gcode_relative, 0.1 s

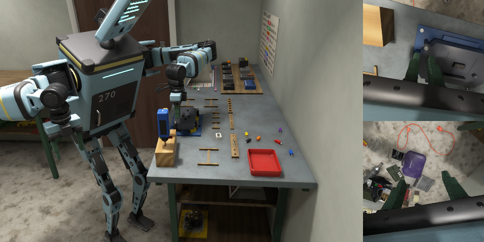R 352 -376 144, 1 0 -100, 17 99 0, 70. L 390 137 100, 0 -2 -100, -58 81 -1, 17. Base. Camera 1211 -695 650, -62 65 -44, 74 68 -4

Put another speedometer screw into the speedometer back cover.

T2 G91 G1 X20.7 Y6.0 Z3.8
